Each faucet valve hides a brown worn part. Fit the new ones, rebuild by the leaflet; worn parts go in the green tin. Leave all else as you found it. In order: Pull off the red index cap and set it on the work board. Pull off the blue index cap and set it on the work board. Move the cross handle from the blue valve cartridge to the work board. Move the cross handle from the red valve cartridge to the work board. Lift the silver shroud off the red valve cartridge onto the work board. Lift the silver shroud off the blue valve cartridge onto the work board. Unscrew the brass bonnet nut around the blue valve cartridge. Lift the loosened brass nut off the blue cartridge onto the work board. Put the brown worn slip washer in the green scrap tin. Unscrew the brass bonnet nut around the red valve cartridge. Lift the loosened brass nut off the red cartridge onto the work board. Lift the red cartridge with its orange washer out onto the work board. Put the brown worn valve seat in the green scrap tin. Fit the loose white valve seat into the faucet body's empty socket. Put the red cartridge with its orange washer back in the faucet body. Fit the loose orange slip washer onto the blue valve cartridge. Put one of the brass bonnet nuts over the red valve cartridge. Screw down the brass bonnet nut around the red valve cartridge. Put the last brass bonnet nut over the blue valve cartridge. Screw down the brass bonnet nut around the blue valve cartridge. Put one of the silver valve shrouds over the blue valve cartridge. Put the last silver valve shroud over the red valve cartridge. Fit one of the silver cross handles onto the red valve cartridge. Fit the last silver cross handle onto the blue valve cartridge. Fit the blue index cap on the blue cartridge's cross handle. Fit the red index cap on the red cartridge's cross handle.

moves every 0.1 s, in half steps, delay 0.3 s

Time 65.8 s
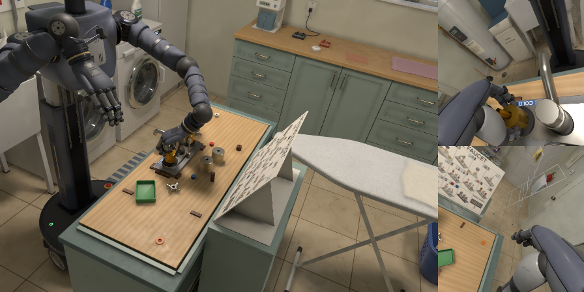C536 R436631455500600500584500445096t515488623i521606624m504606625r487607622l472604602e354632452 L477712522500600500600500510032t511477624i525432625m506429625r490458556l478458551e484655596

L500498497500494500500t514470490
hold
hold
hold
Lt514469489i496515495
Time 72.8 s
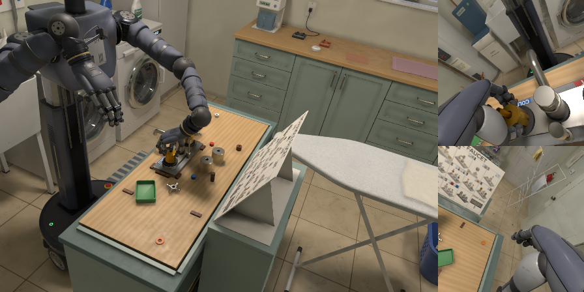C536 R436631455500600500584500445096t515488623i521606624m504606625r487607622l472604602e354632452 L477712522500600500599500485031t516476624i525431625m507429625r490460560l479460554e480653588

L498498499500478500500i498513497l500499499
L498498499499478502500t503471490r499499499l500499499
L497498498499476502500t505470490r500498499
L497498498500478500500t507468489i498513496m499516494
L498498496500486500500
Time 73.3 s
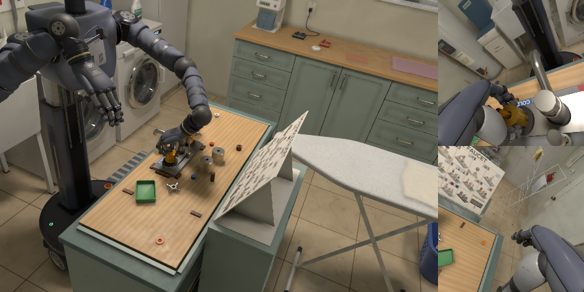C536 R436631455500600500584500445096t515488623i521606624m504606625r487607622l472604602e354632452 L477712522500600501600500496032t513476624i524431625m506428625r490458556l478458551e482654592

hold
Lt511469490i497511497
hold
hold
L498498496498496499500t512469490
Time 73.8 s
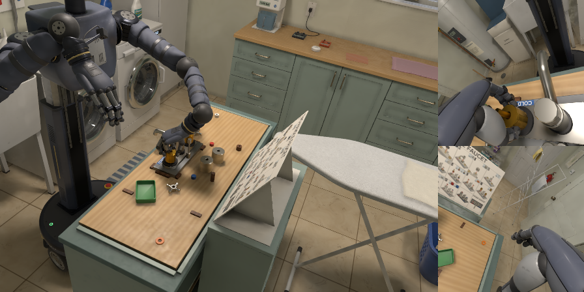C536 R436631455500600500584500445096t515488623i521606624m504606625r487607622l472604602e354632452 L477712523500600501600500507032t510477624i524432625m507428625r490457556l478458551e483655595

hold
Lt513468489
L499498494
hold
L499498494500496500500
Lt512467488i498512496m498517493
hold
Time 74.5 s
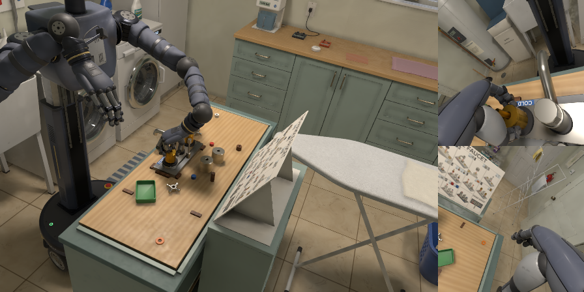C536 R436631455500600500584500445096t515488623i521606624m504606625r487607622l472604602e354632452 L477712523500600500600500508032t512477624i524432625m507428625r490457556l478458551e484655595

hold
Lt512466487i497514496m500517494
Lt511464486i497515495
Lm501517494
L497498498500496500500
Li496516496
L498498499
hold
L498498499500496500500
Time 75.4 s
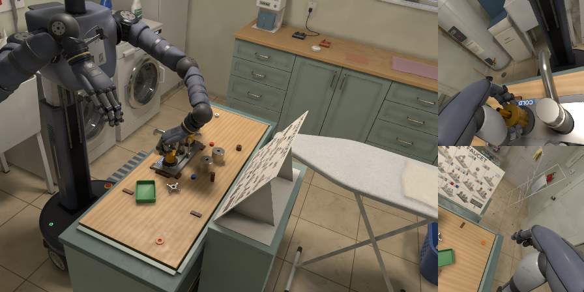C536 R436631455500600500584500445096t515488623i521606624m504606625r487607622l472604602e354632452 L477712522500600500600500509032t515477624i525431625m506429625r490457556l478458551e483655595

hold
Lt511466487i497516495
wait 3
L498498499500496500500
hold
Li496515495m499516494
L498498499498496499500
hold
L500498497500496500500
